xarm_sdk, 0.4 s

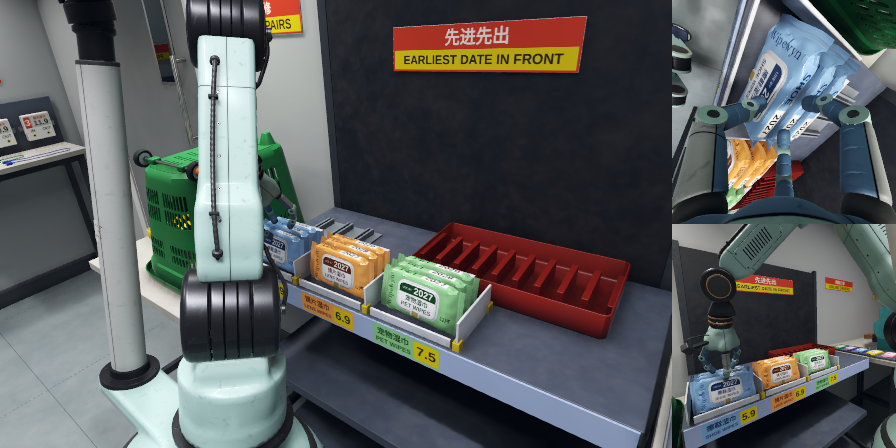R 333 344 103, 34 0 -94, 94 2 34, 46, tips 0 -31 147, 27 16 146, -27 15 147. Base. Camera -287 -429 556, 66 62 -43, 65 -75 -8
arm.set_servo_cartesian([332.5, 343.6, 103.2, 160.1, 0.3, 91.4])
arm.set_gripper_position(278)
arm.move_thumb(0.0, -30.8, 146.9)
arm.move_index(27.3, 15.7, 146.3)
arm.move_middle(-27.3, 15.5, 146.6)
base.move(0.0, 0.0, 0.0)

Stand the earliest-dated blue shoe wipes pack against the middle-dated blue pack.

arm.set_servo_cartesian([301.0, 342.4, 107.4, 167.0, 0.1, 91.3])
arm.move_thumb(0.0, -30.9, 146.6)
arm.move_index(27.1, 15.4, 146.7)
arm.move_middle(-27.9, 16.2, 146.3)
base.move(-0.2, 0.1, 0.0)
